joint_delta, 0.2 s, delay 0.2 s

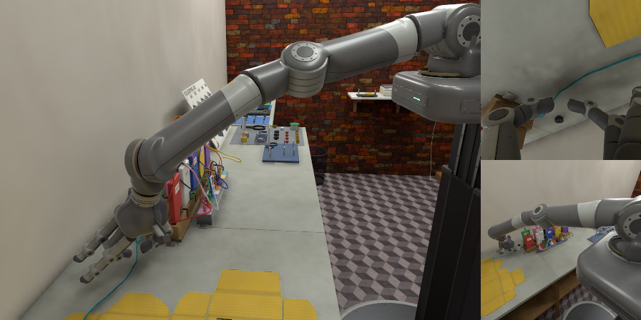R joints -7 98 54 31 114 -73 -152, 830 192 830, 28 -24 -93, 78 62 7, 21, tips 0 -23 157, 30 124 157, 0 21 160, -30 119 162. Torso joints 926. Base. Camera 583 951 1338, 0 -94 -34, -100 1 -1

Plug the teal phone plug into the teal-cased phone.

R481538523410517503420498t500501500i500500500m500500500r500502498 B500500500
